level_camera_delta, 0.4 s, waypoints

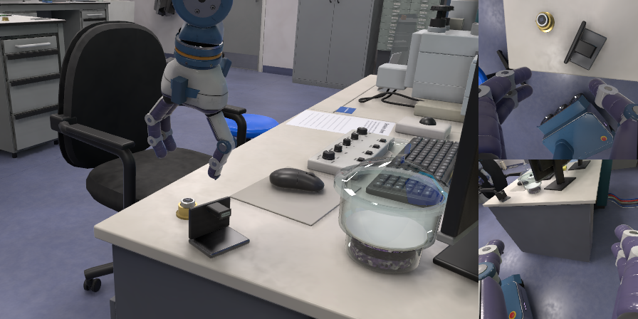R 320 166 -169, 11 34 93, 97 16 -17, 126, tips 0 -75 146, 12 74 147, -12 74 147. L -63 230 634, -10 96 24, 86 21 -47, 67, tips 0 45 146, 12 -39 146, -12 -39 146. Camera 384, 1 35 94, 100 -4 0

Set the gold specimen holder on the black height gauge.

R500500500i500500500 L508532556522453489501t500498500i500497500m500497500
